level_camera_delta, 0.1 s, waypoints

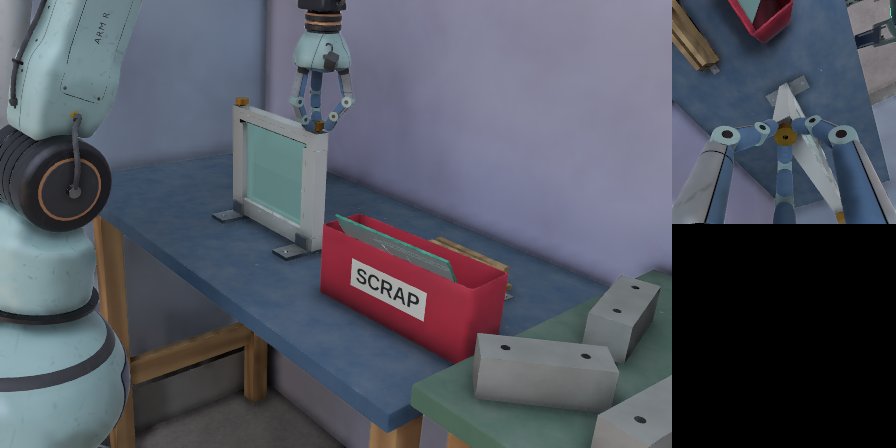R -14 270 1166, 1 100 1, -94 0 34, 21, tips 0 -16 146, 17 9 146, -16 11 145. Base. Camera 512, 2 36 93, 100 -5 0

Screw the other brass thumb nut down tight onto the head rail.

R499501499500555501485t500509496i487495494m512493494 B500500500
